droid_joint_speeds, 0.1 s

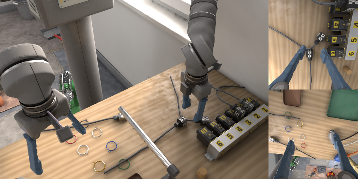R joints 71 54 -66 98 124 -125 70, 540 -330 176, 0 0 -100, 24 -97 0, 124. L joints 98 11 -126 70 -97 77 109, 626 106 74, 4 12 -99, 97 -22 2, 50. Camera 884 -364 665, -56 45 -70, 63 78 0

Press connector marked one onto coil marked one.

[0.00, 0.00, 0.00, 0.00, 0.00, 0.00, 0.00, 0.00, -0.07, -0.15, -0.04, -0.11, -0.04, 0.06, 0.24, 0.60]
